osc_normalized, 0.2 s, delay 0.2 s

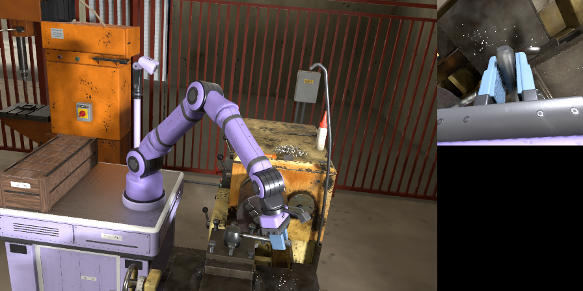R 788 -577 1161, 31 -14 -94, -41 -91 0, 17. Camera 652 -1535 1810, -7 93 -35, 99 10 8

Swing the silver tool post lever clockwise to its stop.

[-0.110, -0.131, 0.000, 0.008, -0.002, -0.271, 0.79]
